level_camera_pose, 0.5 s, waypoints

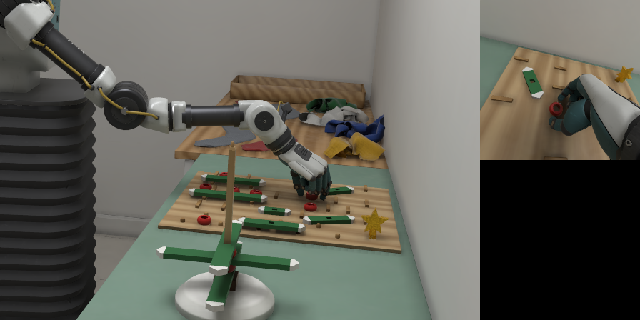R 194 489 1495, 14 94 31, 92 0 -40, 23, tips 15 20 124, 15 73 126, 7 43 75, -10 40 66, -22 39 59. Base. Camera 513, 1 27 96, 100 -5 0
R549622624514594531592500460023t500500500i500500500m500500500r500500500l500500500 B500500500

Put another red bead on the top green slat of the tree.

R549622624514594531592500460000t500508500i501487500
